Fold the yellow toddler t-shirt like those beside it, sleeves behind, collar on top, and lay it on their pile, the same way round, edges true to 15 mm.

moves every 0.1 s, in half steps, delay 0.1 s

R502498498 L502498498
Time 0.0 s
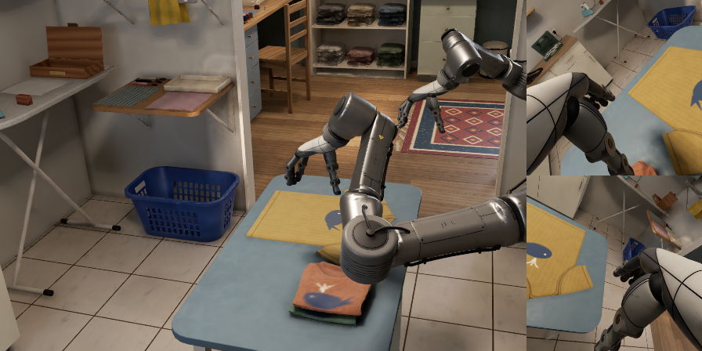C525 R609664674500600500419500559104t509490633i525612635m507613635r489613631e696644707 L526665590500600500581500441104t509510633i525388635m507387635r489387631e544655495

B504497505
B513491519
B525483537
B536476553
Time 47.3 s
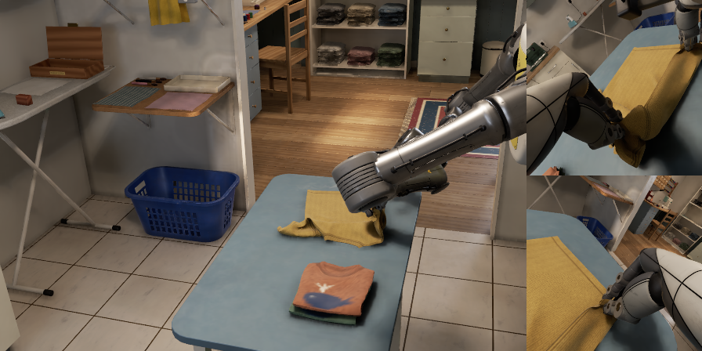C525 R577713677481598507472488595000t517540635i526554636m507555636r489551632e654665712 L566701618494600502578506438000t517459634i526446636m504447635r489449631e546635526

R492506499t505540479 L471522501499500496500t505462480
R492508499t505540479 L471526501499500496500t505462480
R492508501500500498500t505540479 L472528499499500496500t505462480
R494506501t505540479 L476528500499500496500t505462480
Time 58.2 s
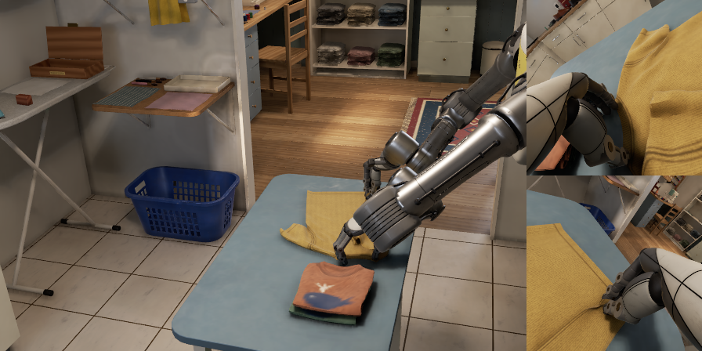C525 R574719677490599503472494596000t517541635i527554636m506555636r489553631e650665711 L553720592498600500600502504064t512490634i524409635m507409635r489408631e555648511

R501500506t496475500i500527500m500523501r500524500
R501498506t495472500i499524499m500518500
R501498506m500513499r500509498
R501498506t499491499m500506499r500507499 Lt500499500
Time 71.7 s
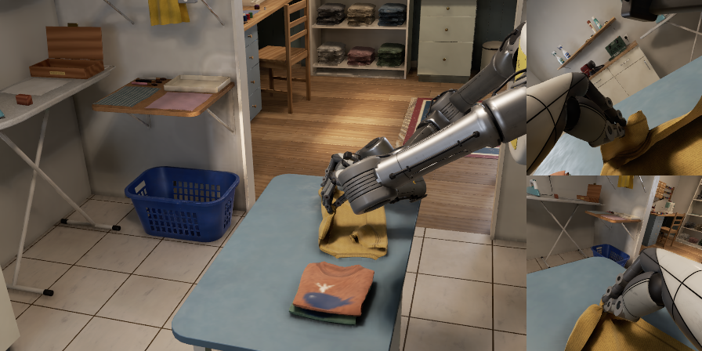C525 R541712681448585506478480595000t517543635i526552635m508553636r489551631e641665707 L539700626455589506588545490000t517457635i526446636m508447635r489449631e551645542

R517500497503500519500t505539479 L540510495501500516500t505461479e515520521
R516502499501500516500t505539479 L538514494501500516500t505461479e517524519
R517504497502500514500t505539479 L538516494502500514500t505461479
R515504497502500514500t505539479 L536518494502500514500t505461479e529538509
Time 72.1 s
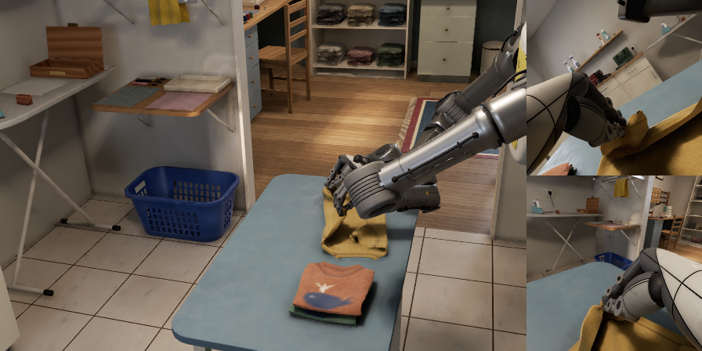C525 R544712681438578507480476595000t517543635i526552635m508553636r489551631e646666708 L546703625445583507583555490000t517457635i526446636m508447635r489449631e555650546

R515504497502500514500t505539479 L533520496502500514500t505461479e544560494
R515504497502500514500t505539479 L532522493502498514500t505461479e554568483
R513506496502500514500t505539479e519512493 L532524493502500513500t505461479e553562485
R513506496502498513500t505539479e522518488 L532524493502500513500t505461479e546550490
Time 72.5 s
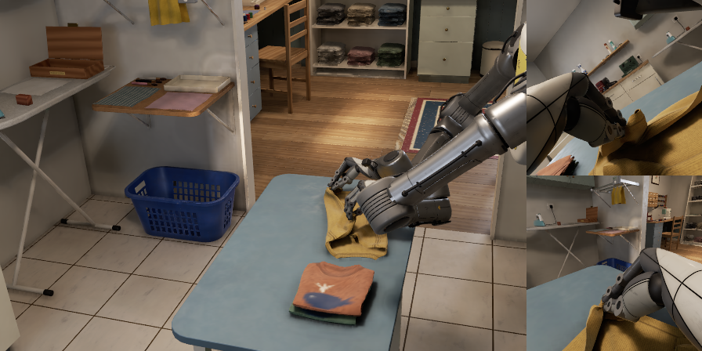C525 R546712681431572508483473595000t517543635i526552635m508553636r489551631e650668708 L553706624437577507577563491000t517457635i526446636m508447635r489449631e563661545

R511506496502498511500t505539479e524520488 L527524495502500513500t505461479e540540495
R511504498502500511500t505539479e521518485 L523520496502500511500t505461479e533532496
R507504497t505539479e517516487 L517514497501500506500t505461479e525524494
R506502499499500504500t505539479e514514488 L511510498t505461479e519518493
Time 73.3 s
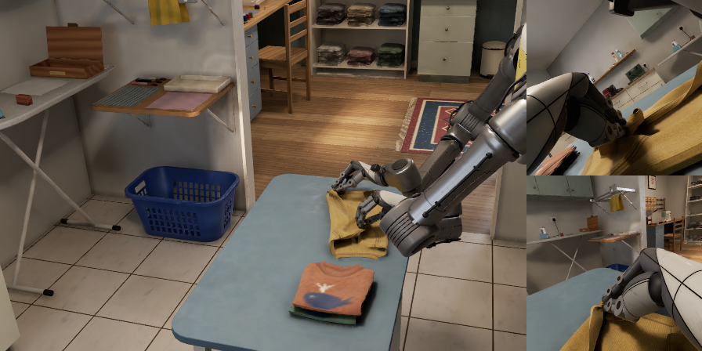C525 R549714681424565508485471594000t517543635i526552635m508553636r489551631e657673704 L560712623430571507570571492000t517457635i526446636m508447635r489449631e574672543

Rt505539479 Lt505461479
Rt505539479 Lt505461479
R501498496t505539479 Lt505461479
Rt505539479 Lt505461479
Rt505539479 Lt505461479
R500498498t505539479 Lt505461479
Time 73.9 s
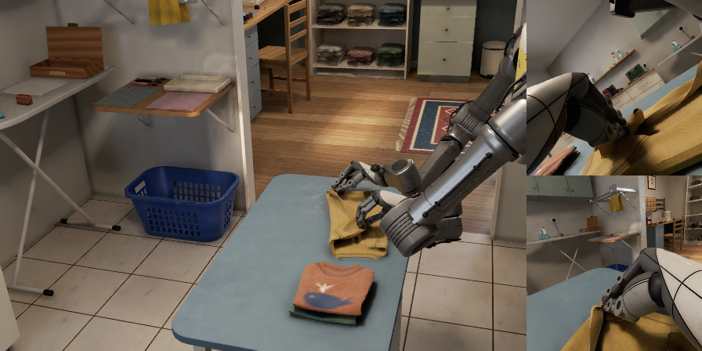C525 R549714680424564508485470594000t517543635i526552635m508553636r489551631e657673704 L560712623430571508570571492000t517457635i526446636m508447635r489449631e574672543

Rt505539479 Lt505461479
Rt505539479 Lt505461479
Rt505539479 Lt505461479
Rt505539479 Lt505461479
Rt505539479 Lt505461479
Rt505539479 Lt505461479
R504498501500500498500t505539479 L500498500t505461479
R506498501501500496500t505539479 L498498500500500498500t505461479e506506491
R511496506501500494500t505539479 L494498499501500496500t505461479e507508485
R517496509500500490500t505539479 L490498498501500494500t505461479e505508483
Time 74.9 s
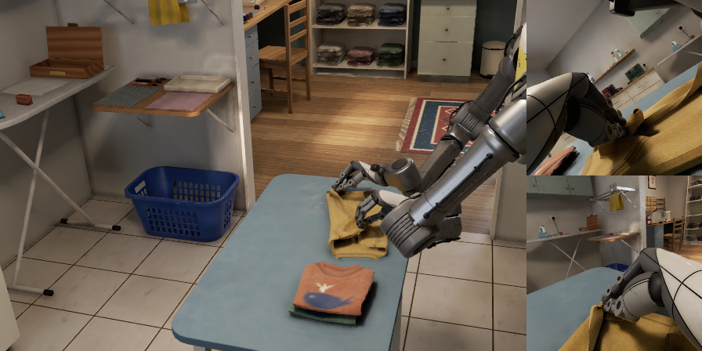C525 R549714681425566508485471594000t517543635i526552635m508553636r489551631e657673704 L559712624431572508571570492000t517457635i526446636m508447635r489449631e574673543

R519498509498500487500t505539479 L488498498499500492500t505461479e505504483
R518498511498500486500t505539479 L488496498499500492500t505461479e505504483
R518498511498500486500t505539479 L488498498499500492500t505461479e505504485
R519500509498500486500t505539479 L490500500499500492500t505461479e504506487
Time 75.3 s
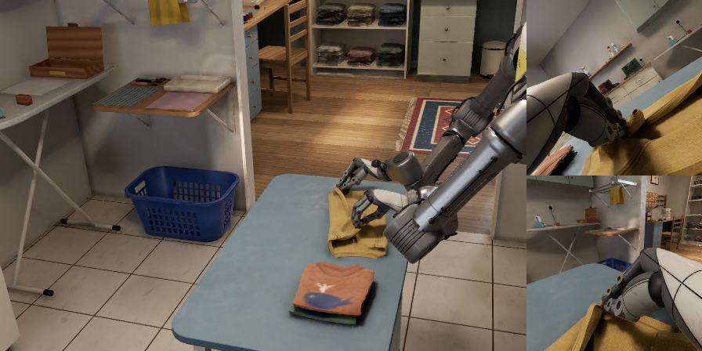C525 R553715683432573507482473595000t517543635i526552635m508554636r489551631e659671707 L557712624435576507575566492000t517457635i526446636m508447635r489449631e576674539

R517500507498500486500t505539479 L490500500499500492500t505461479e506506487
R513500506498500486500t505539479 L492500501499500492500t505461479e508508487
R511498506501500484500t505539479 L492500499499500494500t505461479e508508487
R511500506501500484500t505539479 L492502499501500494500t505461479e508508489
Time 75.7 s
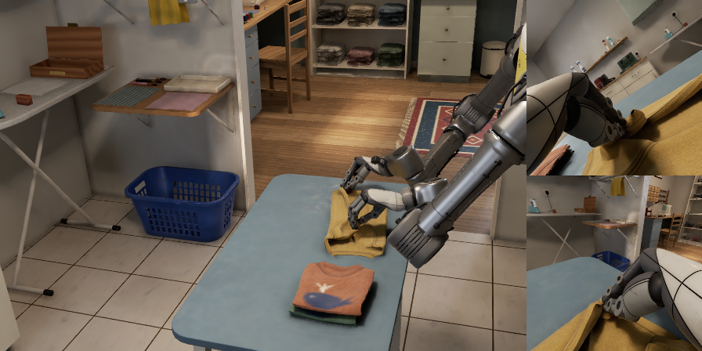C525 R557715685440579506479477595000t517543635i526552635m508554636r489551631e660669710 L555713624440580506579560491000t517457635i526446636m508447635r489449631e577676537

R511500504498500486500t505539479 L492502499501500494500t505461479e505504493
R511502504498500486500t505539479 L494502499499500494500t505461479
R508500501498500487500t505539479 L496502499t505461479
R506500501t505539479 L496502497500500498500t505461479
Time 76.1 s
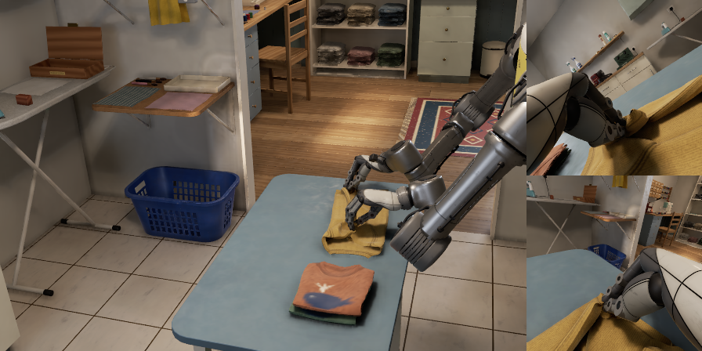C525 R559716687448585506477480595000t517543635i526552635m508554636r489551631e660668711 L553714624444582506582557491000t517457635i526446636m508447635r489449631e579677535

Rt505539479 L498500498t505461479
R502498498500500498500t505539479 Lt505461479
Rt505539479 Lt505461479
Rt505539479 Lt505461479
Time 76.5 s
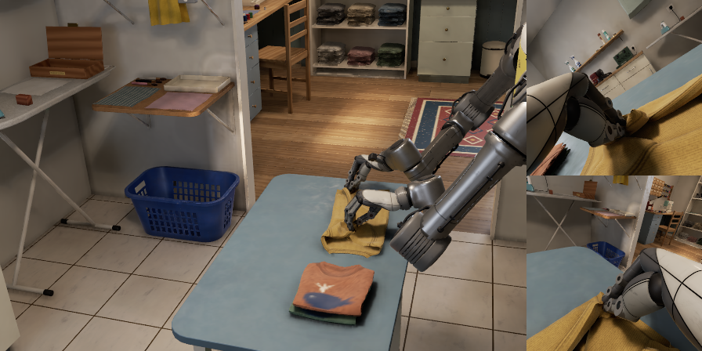C525 R559716687450587505476481595000t517543635i526552635m508554636r489551631e660667712 L553714624444583506582556491000t517457635i526446636m508447635r489449631e578677535

Rt505539479 Lt505461479
Rt505539479 Lt505461480
Rt505539479 Lt505461480
Rt505539479 Lt505461479
Rt505539479 Lt505461479
Rt505539479 Lt505461479
Rt505539479 Lt505461479
Rt505539479 Lt505461479
Rt505539479 Lt505461480
Rt504534482i494482491m497489493r500503500 Lt504465483i494519491m498509495r500498500
Rt501515493i498500499m498502497r500511501 L502496498t501484492i498502498m499497498r500491500
R502496498t498491499i499515500m499515499r500517501 Lt498508499i499487500m500483501r500478502
Rt497482501i499516500m500519500r500519501 L502496498t497517500i499481501m499485500r500484500
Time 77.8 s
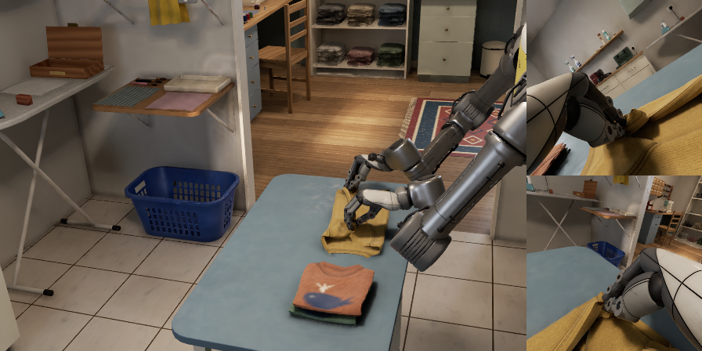C525 R559716687450587505476481595000t518545634i526556636m506556635r489558632e660667712 L553714624444583506582556491000t517456634i526444636m508443635r489443631e578677535

R502496500t496478501i499519499m500519500r500511499 L502496498t497520501i499480500m498482501r500492499
Rt498487501i500512500m500510500r500508499 L503494496t498512500i500489499m499491500r500494499
R502494498t499497500i500505500m500503500 Lt499503500i500497499m499496500
Rt500501500 L503496496
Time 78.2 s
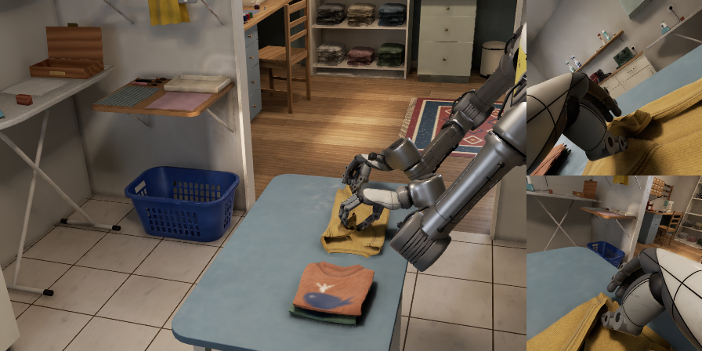C525 R560716687450587505476481595035t514525634i525576635m506576635r489574631e660667712 L553713624444583506582556491034t515474634i525424635m506424635r489428631e578677535

Rm500499500 L502496498i500501500m500501500
R500496500 L502496498
R502494500 L504494499500500498500
R504490501503498496500 L507492497499502496500
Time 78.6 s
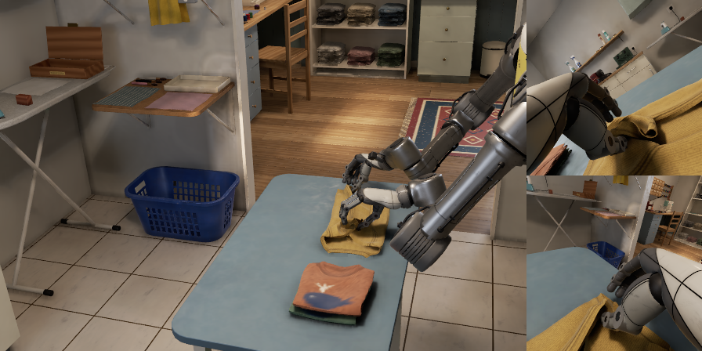C525 R560715687450587505476481595033t515526634i525575635m506575635r489575631e660667712 L553713624444583506582556491033t515474634i525425635m506425635r489425632e578677535

R506484501503496492500 L509488494497502493500
R508476501504492489500 L512480490498504489500
R508470501503488484500 L516476489497504485500
R510464502505486483500e489466528 L517472487495506483500
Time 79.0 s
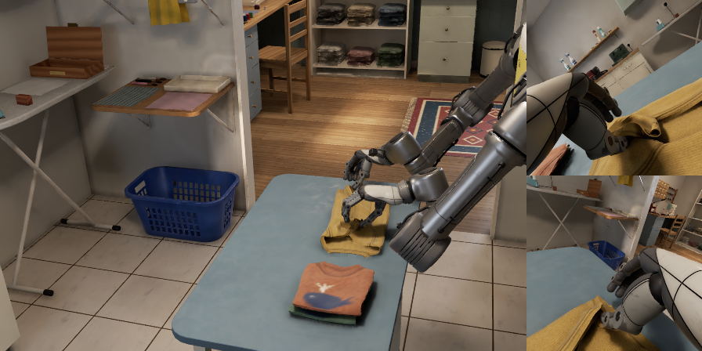C525 R561712688456590505471480594033t515526634i525575635m506575635r489575631e660665714 L555710623450586506585551488033t515474634i525425635m506425635r489425632e578676534

R509464504505484483500 L517472485495506483500
R509466504505482485500 L513472484497506485500e486488485
R508468501505480485500 L513472482497504485500e486488485
R510470502507480485500 L512472480497504485500
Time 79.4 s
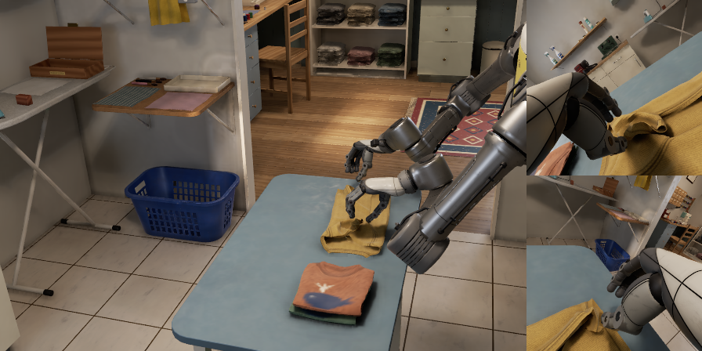C525 R563706689466594503458482589033t515526634i525575635m506575635r489575631e659658720 L559705620460592505590540483033t515474634i525425635m506425635r489425632e576675530

R510470502507480485500 L510474479497506485500
R510470502504478487500 L508474479496506487500
R508470501504478487500 L506476477496506487500
R506472501504476487500 L506476477496504487500
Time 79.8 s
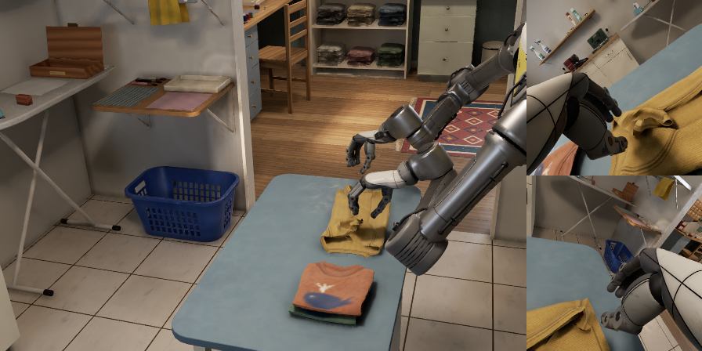C525 R565700689476597503443483580033t515526634i525575635m506575635r489575631e659650725 L561700616470595504593530478032t515474634i525425635m506425635r489425632e574673526

R506476501504476489500 L505478474496504487500
R508476501504476491500e504454525 L503478474498506489500
R508480499503476492500 L501480474498506489500
R506482499501478492500 L498482475497504491500
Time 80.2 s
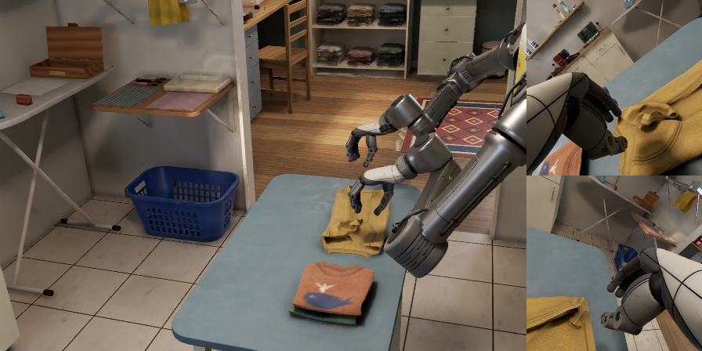C525 R567695690483599502429486569033t515526634i525575635m506575635r489575631e659642730 L562696612479598503594521474032t515474634i525425635m506425635r489425632e573671522

R502488498501482494500 L498486479
R502490498501488496500 L498490486498502498500e490488486
R503494496500492500500 L499494492500502498500e491490492
hold
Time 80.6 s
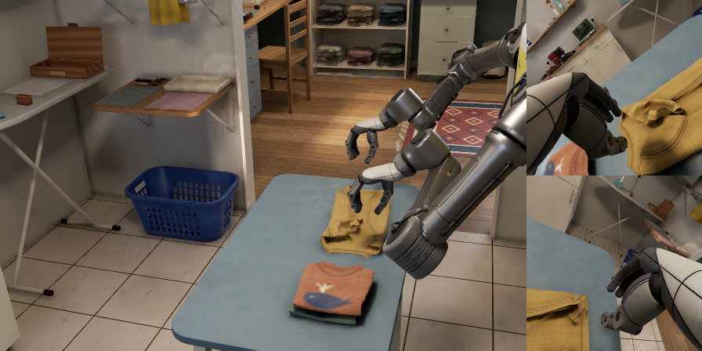C525 R567693690486599501421488560033t515526634i525575635m506575635r489575631e661636733 L561693608482598502594517472032t515474634i525425635m506425635r489425632e571669518

hold
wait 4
L501500496
hold
hold
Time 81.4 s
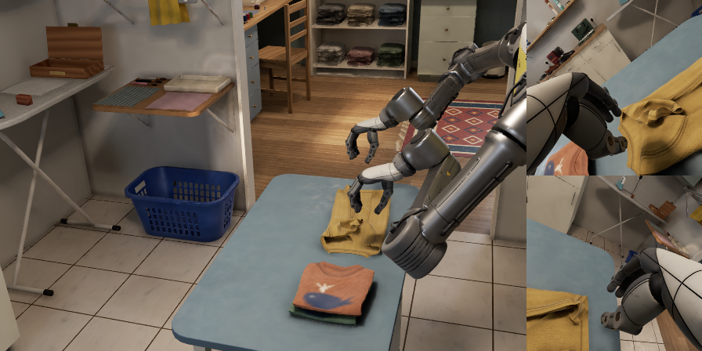C525 R568693690486599501420488559033t515526634i525575635m506575635r489575631e661636733 L561693608483598502594517472032t515474634i525425635m506425635r489425632e571669517

hold
R500498498502498498500t499497500i500503500m500503500r500504500 L498498502
R501500496t499493500i500507500m500507500r500507500 L497500506500500498500
R499502494500496498500t498490500i500510500m500510500r500510500 L494502511501498496500
R499502494501494496500t498489500i500511500m500511500r500511500 L491502517501498494500
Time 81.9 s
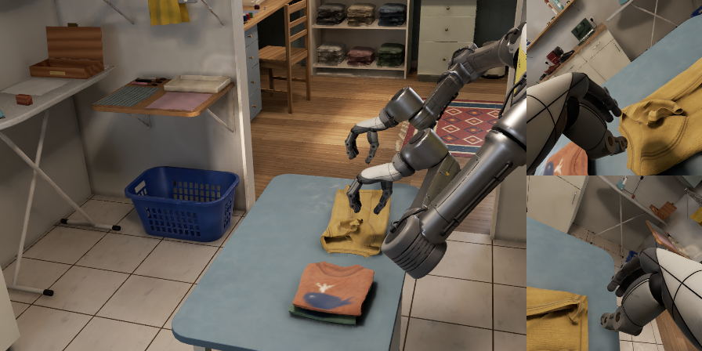C525 R567693690487599502420488559038t514524634i525578635m506578635r489579631e661635733 L561693609483599502594517472032t515474634i525425635m506425635r489425632e571669517

R499504492501490494500t498490500i500509500m500509500r500509500 L489504527501498494500
R500506490501488494500i500506500r500506500 L487508530499496494500
R498510489501488494500 L487512530499496492500
R498512489501488494500 L487512530501498492500
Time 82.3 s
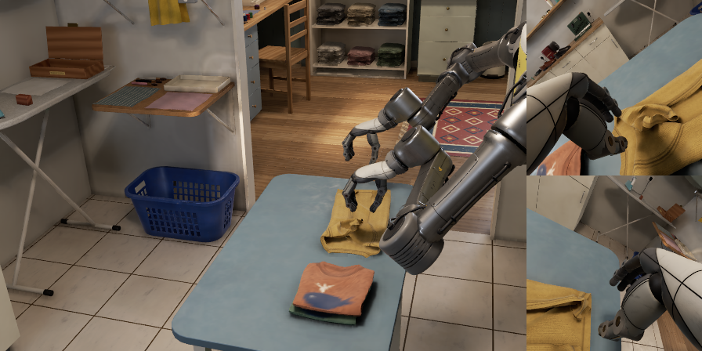C525 R567695689490599501416491553063t512511634i525590636m506590635r489591631e660635733 L559695614488599501596512474032t515474634i525425635m506425635r489425632e570669522

R498514487501488496500 L489514528501498494500
R498516486501486496500 L492514525501498494500e496498524
R498518487501486496500 L494516523501498494500e497498520
R498518487501486496500 L497518520501498496500e499500518
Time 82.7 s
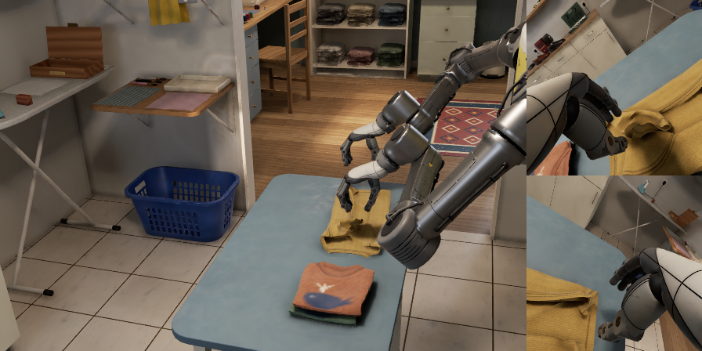C525 R567698687494600501411494546064t512510634i525591635m506591635r489592631e659635733 L556698620493600501597507476032t515474634i525425635m506425635r489425632e570670528

R498518487501486496500 L499520516501498496500
R498520486501486496500 L502520514
R497522485500486498500 L504524513500500498500
R497524485498484498500 L504526511500500498500
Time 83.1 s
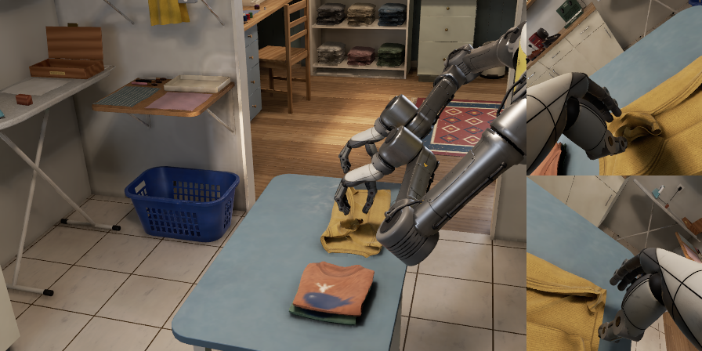C525 R566703684497600501407496536064t512510634i525591635m506591635r489592631e657636732 L556703624496600501597504477032t515474634i525425635m506425635r489425632e571670531

R498528486498484498500e492500499 L506528509500500498500
R498530486500486498500 L507530507500500498500
R500530490500490500500 L508532503
R501530492 L508530501
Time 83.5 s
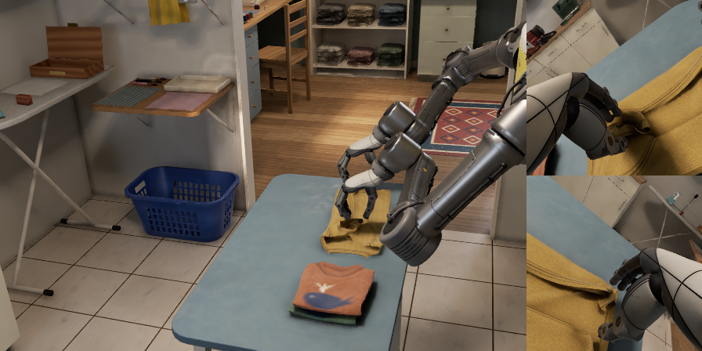C525 R565709682498600501403498526064t512510634i525591635m506591635r489592631e656637732 L557709627498600500597502477032t515474634i525425635m506425635r489425632e573672533

R503530496500498500500 L514526498
R503528496 L517524495
R502524498 L517520495e505504497
R502518498 L515516495
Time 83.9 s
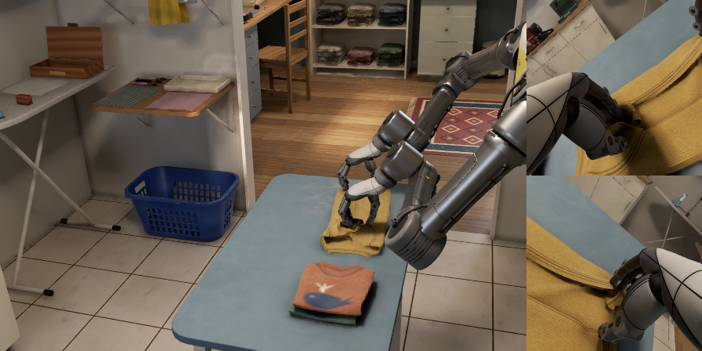C525 R565716681499600501403498523064t512510634i525591635m506591635r489592631e656641730 L559715627498600501597502477032t515474634i525425635m506425635r489425632e576674533

R500512498 L511510494
R500506498 L507506495
L505502497
R502500498t500501499
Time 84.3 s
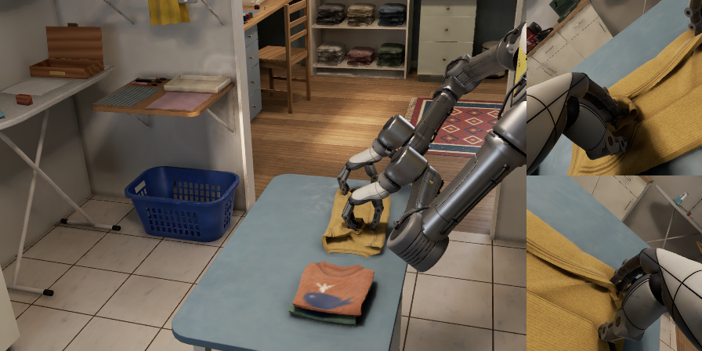C525 R565719681498600501403498523064t512510634i525591635m506591635r489592631e657643729 L561718627498600501597502477033t515474634i525425635m506425635r489425632e576675532

hold
Rm500501500
hold
Rt500503500i500498500m500498500r500498500 Lt500498500i500502500m500502500r500503500
R505498497t501505500i500495500m500494500r500494500 L505498497t501495500i500505500m500505500r500506500
R507498497t501505500i500491500m500491500r500491500 L507498495t501495500
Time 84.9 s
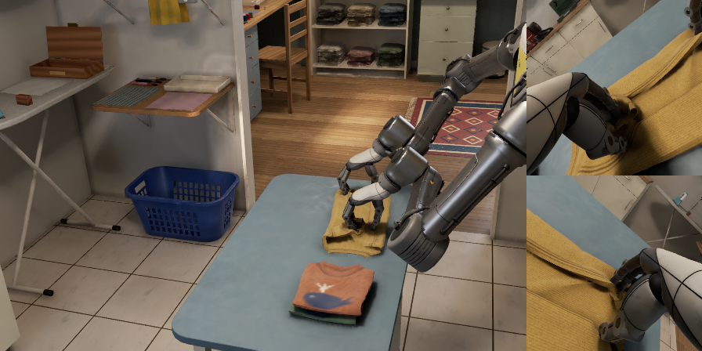C525 R565719681498600501403498523061t512513634i525590635m506590635r489591631e657643729 L561718627498600501597502477031t515473634i525426635m506426635r489426632e576675532

R509498497t501504500i500495500m500495500r500495500 L509500495t501495500i500505500m500505500r500506500
R509498495t501504501i500495500m500495500r500495500 L509500497t501496500i500505500m500505500r500504500
R507498495i500496500 L509498497t501496500i500505500m500505500
R507498495t501503500m500497500 L509498497t501493498i499504499m500502499r500504500
